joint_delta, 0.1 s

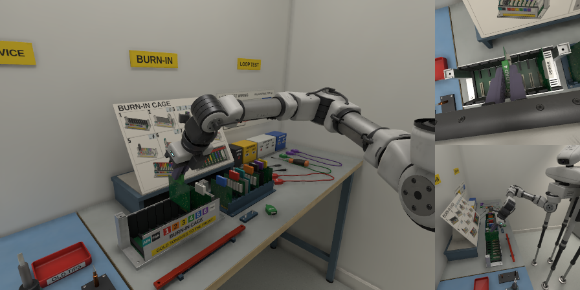R joints 43 103 -84 118 -109 82 79, 770 127 1042, 57 -1 -82, -2 -100 0, 9. Torso joints 656. Base. Camera 272 482 1311, 67 -68 -29, -71 -70 1

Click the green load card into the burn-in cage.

R498478464511461484518491
